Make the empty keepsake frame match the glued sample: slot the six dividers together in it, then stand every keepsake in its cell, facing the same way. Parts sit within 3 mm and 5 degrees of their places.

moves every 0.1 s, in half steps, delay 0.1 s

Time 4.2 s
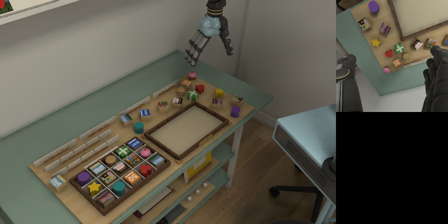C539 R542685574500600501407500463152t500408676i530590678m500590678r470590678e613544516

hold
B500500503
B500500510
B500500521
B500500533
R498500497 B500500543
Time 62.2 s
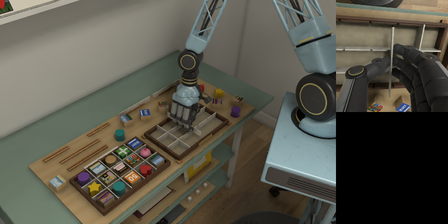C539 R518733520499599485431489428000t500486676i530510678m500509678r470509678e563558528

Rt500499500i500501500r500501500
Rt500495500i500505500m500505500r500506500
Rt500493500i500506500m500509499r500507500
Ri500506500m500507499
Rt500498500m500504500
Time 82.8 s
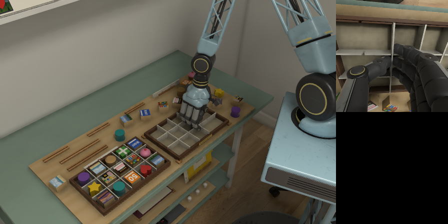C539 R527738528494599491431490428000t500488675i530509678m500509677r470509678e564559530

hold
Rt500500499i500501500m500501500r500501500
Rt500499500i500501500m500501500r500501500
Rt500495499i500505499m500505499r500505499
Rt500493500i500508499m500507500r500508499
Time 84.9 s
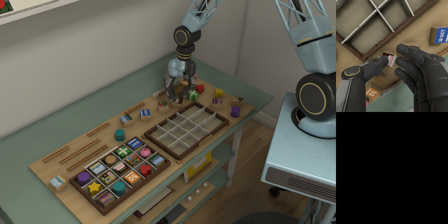C539 R508726563490599498401490497014t500480675i530518678m500518678r470518678e567558530

R444504600503568500500
R449510596503568500500
R450514591503568500500
R458516572503558500500
R472514550502546499500
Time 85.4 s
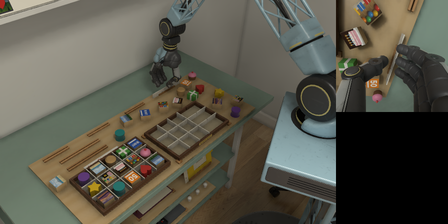C539 R494728588491599505417490555014t500480675i530518678m500518678r470518678e552568531

R489508525502526499500
R494502509503510500500
hold
hold
R507504500502500499500
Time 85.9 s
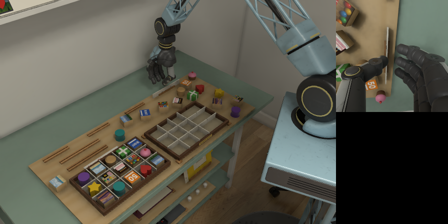C539 R491729592492599507427489568014t500480675i530518678m500518678r470518678e546572530

R513506501502502499500
R516512498
R514520499500502500500
R510534500
R506544501
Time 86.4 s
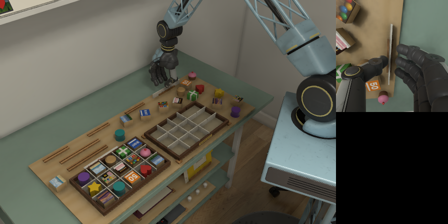C539 R494732592492599507428489569014t500480675i530518678m500518678r470518678e546573531

R503538500
R500524500
R500510500
hold
hold
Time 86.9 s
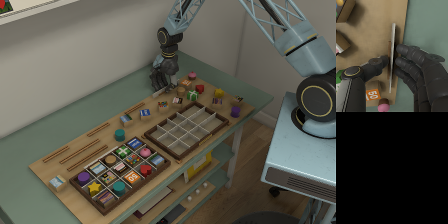C539 R495740592492599507428489569014t500480675i530518678m500518678r470518678e544578534

Ri500499500m500498500r500499500
Rt500504500i500496500m500495500r500496500
Rm500495500
Ri500496500m500495500r500496500
Rt500504501i500496500m500495500r500496500
Ri500496500m500495499r500496500
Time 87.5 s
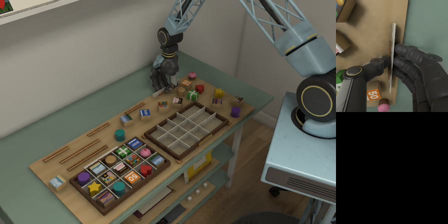C539 R495740592492599507428489569005t500484675i530513678m500512678r470514678e544578534

Rt500504500i500495500m500495500r500496500
Rt500505500i500495500r500495500
Rt500501500i500499500m500499500r500499500
Rt500508496i500497498m500496497r500497498
Rt500516492i500493497m500491496r500494497
Rt500522488i500490495m500488494r500490495
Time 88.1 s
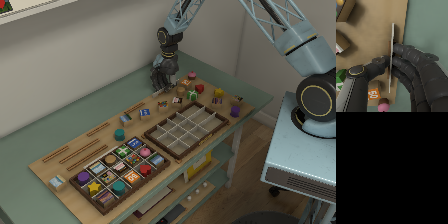C539 R495739592492599507428489569000t500486676i530510678m500509679r470510678e544578534

Rt500520490
Ri500489495m500487494
hold
hold
R500482500
R502464496
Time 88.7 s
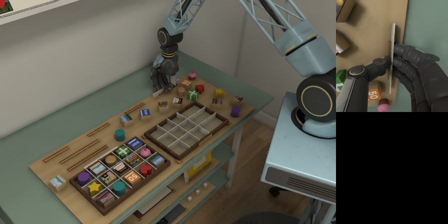C539 R495739592492599507428489569000t500489675i530509678m500509678r470509677e544578534

R513448483
R527446466500498500500
R543458447500484500500
R554474431500464500500
R559486425497446500500
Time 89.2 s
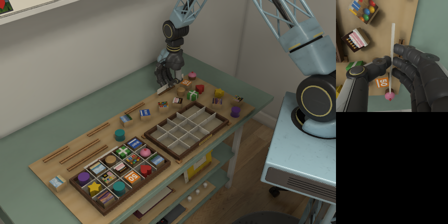C539 R501728584492599507423489563000t500488675i530509677m500509678r470509677e550567528

R561490427497436500500
R561494427497432500500
R561498424497430500500
R559500425496430501500
R559502425494430499500
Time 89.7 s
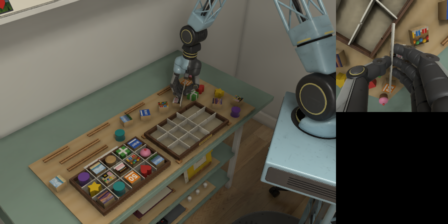C539 R517726564489599501401489510000t500488675i530509677m500509678r470509677e566557529

R561504427496430498500
R559506425497430500500
R558510426497432500500
R554512431496434498500
R542514445496442498500
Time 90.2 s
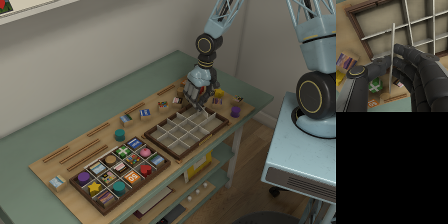C539 R532728545492599494414490450000t500488675i530509677m500509678r470509677e579553531

R529514462496452498500
R514510482497472500500
R505504494
hold
hold
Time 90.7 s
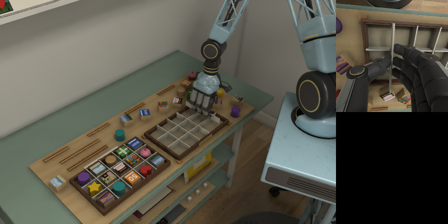C539 R538730538495599490431489428000t500488675i530509677m500509678r470509677e582554534

R498502501499502498500
R498504501498502497500
R498506501498502497500
R500506500
R500504500
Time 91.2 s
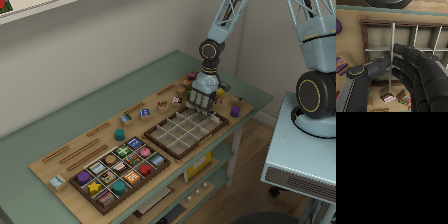C539 R537731539497599489430490429000t500488675i530509677m500509678r470509677e582555535

hold
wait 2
R500504500
R498510501
R498512501500498500500
R498510501
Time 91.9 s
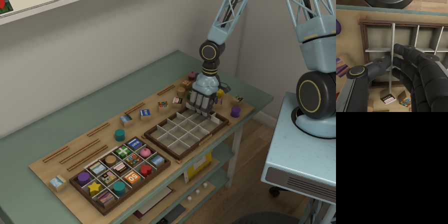C539 R537733539497599489430490429000t500488675i530509677m500509678r470509677e581557536

R498506501
R498504501
R498504501501500502500
R500506500502500503500
R502508499504500502500
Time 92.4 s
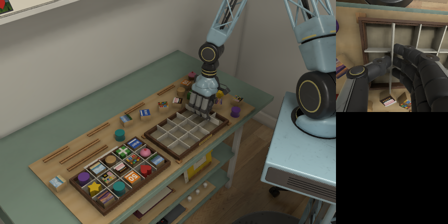C539 R537735539497599489431490428000t500488675i530509677m500509678r470509677e580558537

R502510499504500502500
R500510497
R502510499501500502500
R502510499t500518492i500489495m500486494r500491497
R500510500
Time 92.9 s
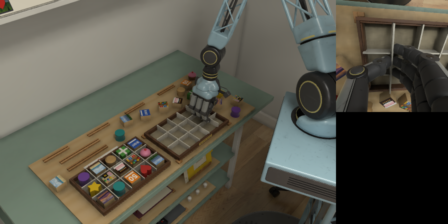C539 R537737539495599491431490428000t500488675i530509677m500509678r470509677e577559536

R500508500
R500506500
R500504500
hold
hold
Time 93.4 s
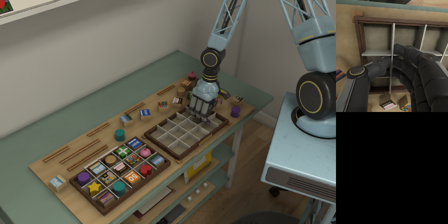C539 R537739539494599491431490428000t500488675i530509677m500509678r470509677e575560537

hold
hold
Rt500510496i500494498m500492497r500495498
Rt500501500i500499500m500499500r500499500
R500500500t500499500i500501500m500501500r500501500
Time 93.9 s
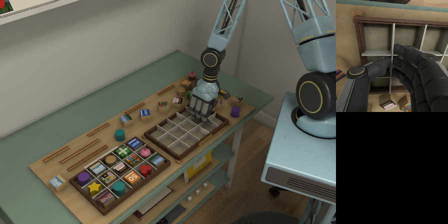C539 R537739539494599491431490428000t500488675i530509677m500509678r470509677e575560537

hold
Rt500499499i500501499m500501499r500501499
hold
Rt500496500i500505500m500504500r500505500
Rt500493500i500506500m500507500r500508500
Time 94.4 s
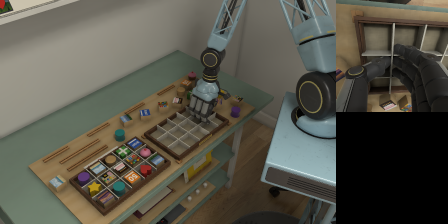C539 R537739539494599491431490428002t500486675i530511677m500511678r470511677e575560537

Rr500508500
Rt500497500r500504500
Ri500502501r500501501
hold
hold
R500478500
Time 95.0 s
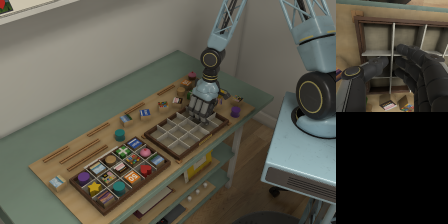C539 R537739539495599491431490428014t500480676i530518678m500518678r470518678e575560537

R502458499502500499500
R502448499509500496500e500454448
R499452498517500490500e466450426
R496468498515500489500e463464438
R499486498e479484468
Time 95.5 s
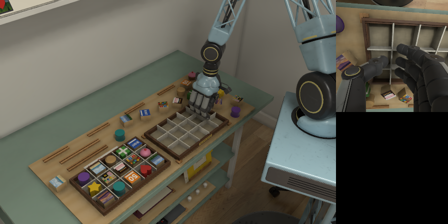C539 R537730539498600497431496428014t500480676i530518678m500518678r470518678e575552527

R501498502e493498493
hold
hold
hold
Rt500493503i500511503m500507503r500511504
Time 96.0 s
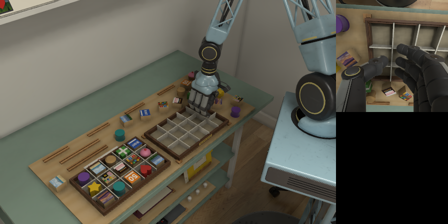C539 R537728539500600500431500428014t500480676i530518678m500518678r470518678e573550524

Rt500476507i500542506m500528507r500534507
Rt500448506i500574497m500551505r500579495
Rt500440500i500583484m500556499r500584484
Rt500449495i500559481m500547494r500563480
Rt500471494i500529485m500528494r500529485
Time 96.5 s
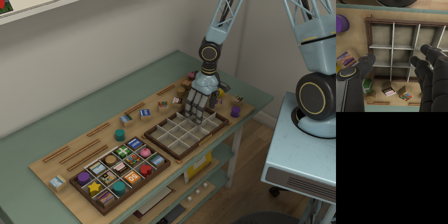C539 R537728539500600500431500428100t500440684i530585680m500563685r470586680e573550524

Rt500484495i500514490r500514490
Rt500491496i500511491r500510492
Rt500496498i500511491m500500499r500510492
R503498500500502500500t500502498m500496499
R506496501500504500500t500507499m500493499r500503497
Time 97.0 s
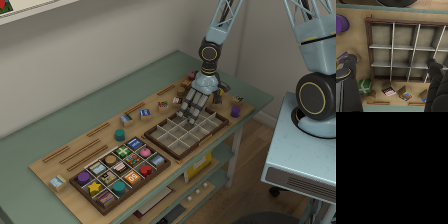C539 R537728539500600500431500428152t500408677i530621660m500590679r470621660e573550524

R511494505500504500500t500510499m500491499
R516494506500506500500t500510500m500490500
R519494506498506501500t500510500m500490500
R519496506498506501500t500508500m500490500
R520496508500506500500t500506500m500489500
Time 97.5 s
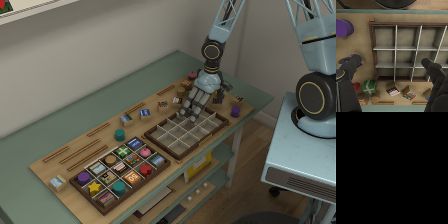C539 R540727540500600500428500431132t500421676i530624657m500576678r470621660e576549524

R520498508500508500500t500506500m500489500
R519498506501508502500t500506499m500488500
R520498508498508501500t500507499m500488500
R522498506500506500500t500508499m500488500
R522498506500506500500t500508500m500488500
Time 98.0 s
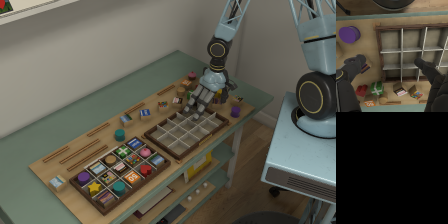C539 R545726542499600499423499436105t500431676i530624657m500559678r470621661e580548524

R519498506500506500500t500509500m500489496
R520498508498508501500t500509500m500489491
R521500509498508501500t500510500m500489486
R520500508500506500500t500510500m500490486
R519500506500506500500t500510499m500496492
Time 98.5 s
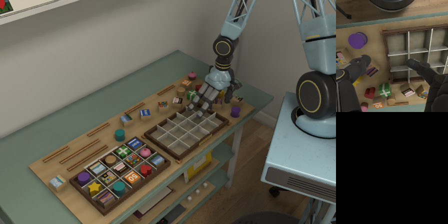C539 R550726543498600499420498440078t500441676i530624657m500542672r470621661e584547526

R519500506500506500500t500510495m500496496
R522500506500506500500t500511490
R522500506500506500500t500511486
R520500508500508500500t500509487
R520502508498508501500t500503493
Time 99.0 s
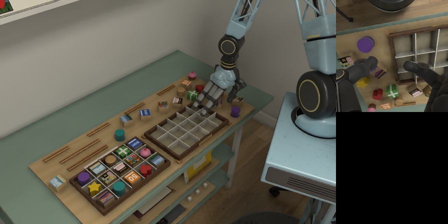C539 R556726545498600499417498445051t500459667i530624657m500533661r470621661e588547526

R520502508498508501500t500501496
R522502506500506500500t500500498
R522500506500506500500t500502499
R519500506500506500500t500500503i500499501m500496499
R520502508500506500500t500498502i500501500m500499499
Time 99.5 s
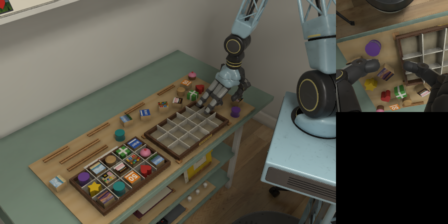C539 R561726547497600499413497451046t500464657i530624657m500533661r470621661e592547528

R520502508500506500500t500499501
R520502508500508500500t500502498r500505496
R520502508501508502500
R519504506501506502500t500502499
R519504506498506501500r500501499
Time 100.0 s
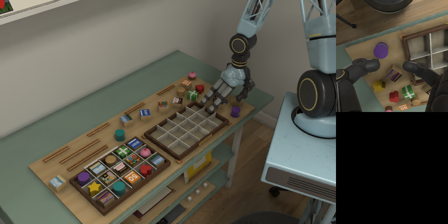C539 R567727549497600499410496456044t500464658i530624658m500532660r470624658e595547529

R520504508498506501500
R519506506500506500500
R515506504500506500500
R510504503500506500500
R507512503
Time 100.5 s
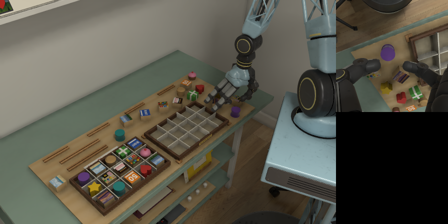C539 R571728551496600498408496461043t500465658i530624658m500532660r470625657e599548530

R503522500
R500526500
R500520500
R500510500
hold
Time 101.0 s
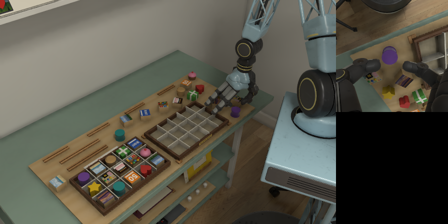C539 R572733551496600498407495463043t500465658i530624658m500532660r470625657e596551534

hold
hold
R503514500
R504526502
R504530502
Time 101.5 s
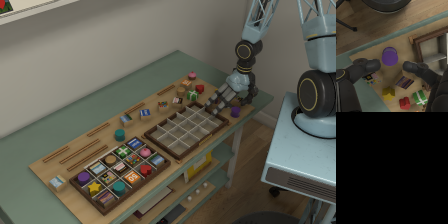C539 R573735551496600498407495463043t500465658i530624658m500532660r470625657e595552535

R503524500
R502516499
hold
hold
Rt500503500i500501499m500499500
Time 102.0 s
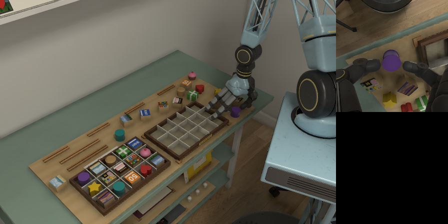C539 R573739551496600498407495463043t500465658i530624658m500532660r470625657e591557539

Rt500507500m500495500
Rm500492500
Rm500495500
Rt500503500m500495500
Rt500499500m500499500
Rt500500499i500498501m500496499r500496504
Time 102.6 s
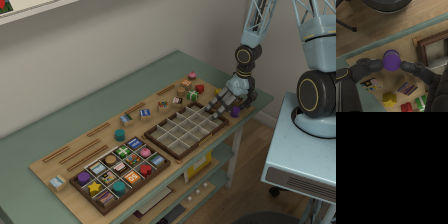C539 R573739551496600499407496463032t500471658i530623659m500526660r470625657e591556539

Ri500495504m500496498r500493506
R500500500t500502499i500493505m500495498r500493506
R500498500t500503499i500496503r500492506
R500494500i500499501m500496499r500492506
R500490500i500501499r500493505
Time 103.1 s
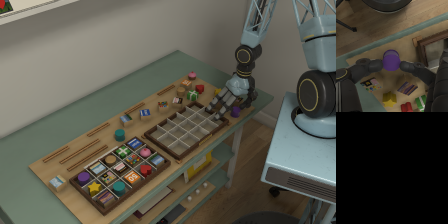C539 R573739551496600498407496463032t500470658i530611668m500525660r470616664e591556538

R500488500r500493505
hold
Ri500497502m500495498r500496502
Ri500495503r500498501
Rr500498501
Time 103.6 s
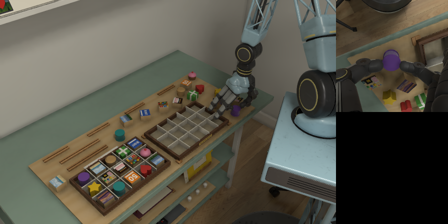C539 R573737551496600499407496463032t500470658i530611668m500525660r470607670e593555537

R502496499r500497502
R500478500i500498501m500496499r500498501
R495458496500502500500t500502499i500499500m500497499r500501499
R466446477500512500500i500502499r500503498
R437452457500522500500i500504497r500505497
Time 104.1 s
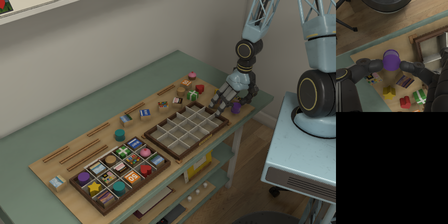C539 R572732551496600499407496464032t500470658i530606671m500525660r470605671e595551534

R416472445500532500500i500505497r500505497e437474450
R415494440499536498500i500504497m500498499r500505497e424492463
R430510452499536498500i500504497r500504497e424506476
R447518464500530500500t500501500i500503498r500504497e429512484
R470514479500518503500i500503498e455510493
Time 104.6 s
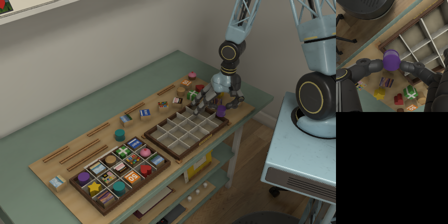C539 R553728538496600500400496492032t500471658i530612666m500525660r470612667e580546522

R490508493e483506500
Re501502502
R503500500500500500500t500502499i500501499r500501499
R500498500
hold
